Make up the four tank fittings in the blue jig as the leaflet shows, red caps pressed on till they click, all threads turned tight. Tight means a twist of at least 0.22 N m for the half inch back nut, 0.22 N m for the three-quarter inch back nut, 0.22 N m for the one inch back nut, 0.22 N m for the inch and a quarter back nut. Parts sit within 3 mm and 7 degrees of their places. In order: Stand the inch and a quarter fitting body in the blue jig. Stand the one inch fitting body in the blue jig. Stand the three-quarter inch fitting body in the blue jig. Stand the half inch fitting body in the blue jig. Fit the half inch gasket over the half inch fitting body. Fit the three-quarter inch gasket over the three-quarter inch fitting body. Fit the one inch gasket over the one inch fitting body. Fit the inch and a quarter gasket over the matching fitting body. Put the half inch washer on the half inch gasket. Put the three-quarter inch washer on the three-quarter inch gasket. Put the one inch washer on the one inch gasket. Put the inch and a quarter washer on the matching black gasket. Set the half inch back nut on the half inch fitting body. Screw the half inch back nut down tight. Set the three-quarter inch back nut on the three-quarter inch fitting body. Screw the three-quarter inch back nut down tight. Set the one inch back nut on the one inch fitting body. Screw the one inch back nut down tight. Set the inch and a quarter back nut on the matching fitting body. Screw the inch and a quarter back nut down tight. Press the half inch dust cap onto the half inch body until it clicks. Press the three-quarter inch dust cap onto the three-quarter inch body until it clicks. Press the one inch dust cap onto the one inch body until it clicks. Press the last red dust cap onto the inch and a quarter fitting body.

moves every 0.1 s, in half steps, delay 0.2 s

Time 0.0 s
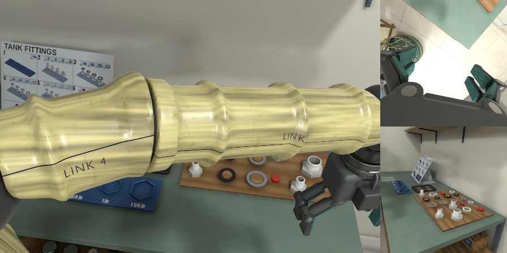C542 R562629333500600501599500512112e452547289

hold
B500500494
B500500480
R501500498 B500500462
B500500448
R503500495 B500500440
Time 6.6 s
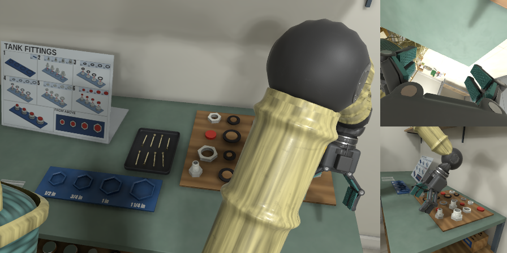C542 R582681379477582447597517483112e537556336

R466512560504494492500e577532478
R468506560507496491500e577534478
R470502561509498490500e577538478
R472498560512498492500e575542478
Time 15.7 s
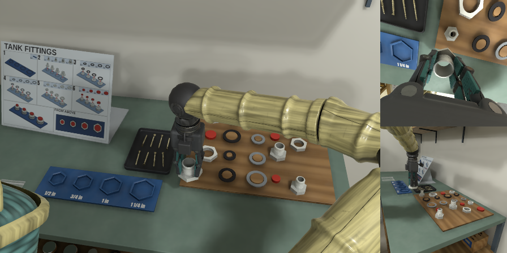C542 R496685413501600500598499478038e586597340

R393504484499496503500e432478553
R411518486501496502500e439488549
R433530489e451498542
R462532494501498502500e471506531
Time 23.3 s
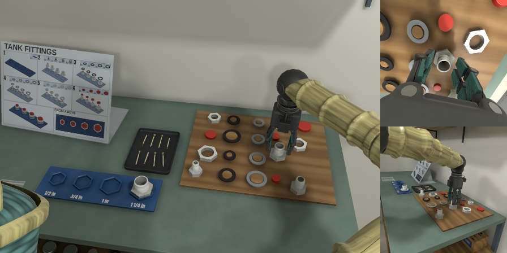C542 R571699446500600500594500467051e603619332

R497502499
hold
R500500500500500500475
hold
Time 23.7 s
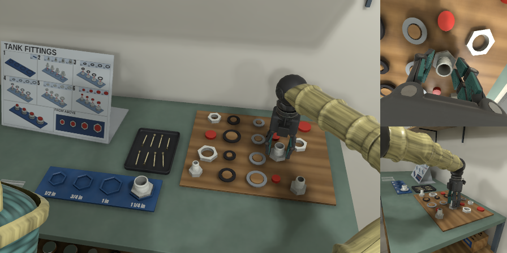C542 R571703445500600500595500467051e603621332

hold
hold
hold
hold
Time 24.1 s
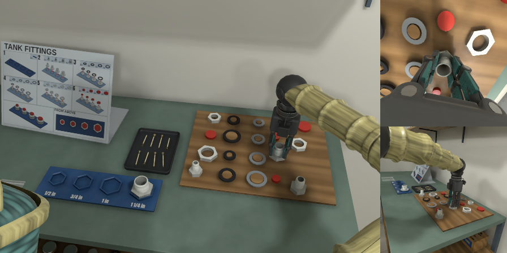C542 R572703445500600500595500467029e603621332

R498484501
R498468501
R497444499
R490428497e495476491
R465430491e492476496
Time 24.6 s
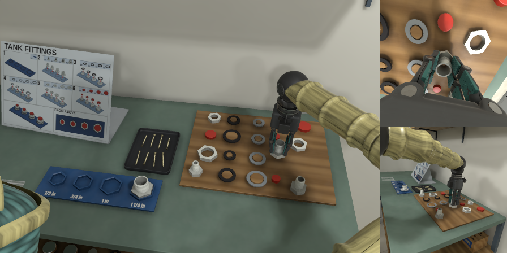C542 R572698446500600500595500467029e603619332

R435444484500498500500e489474499
R410468478499496498500e486474507
R394488475e482478515
R388500475498496501500e479480520
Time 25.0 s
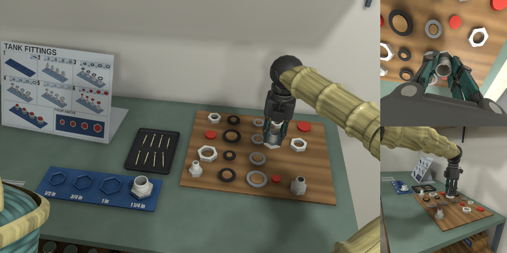C542 R562685443500600501595500468029e601614330

R388502475499496503500e477480520
R389500473499496503500e474478524
R389498473e473478526
R387498473501496502500e468476530
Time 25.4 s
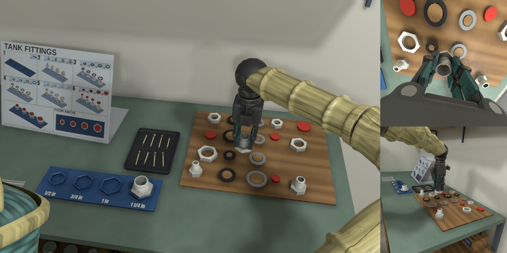C542 R538685438501600500596499471029e597609334

R387500473e465476533
R389502473500496500500e460476537
R390500475498496501500e454474539
R388500475499496503500e452476540
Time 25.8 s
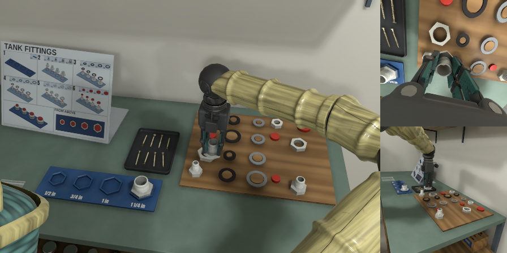C542 R514684432501600500596500473029e590603340

R388500475501496502500e449476541
R389500473500496500500e445476542
R389500473e441476544
R389500473499496503500e437476543
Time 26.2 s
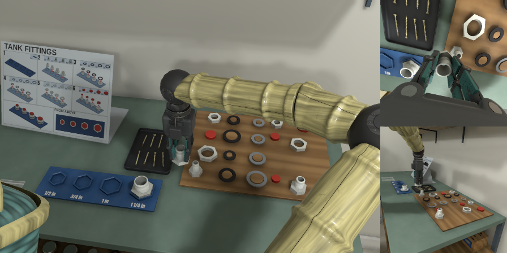C542 R490685427501600500597499476029e579598349

R390498475e432478542
R390500475501496502500e430480543
R390502475e426482543
R394506475500496500500e423484541
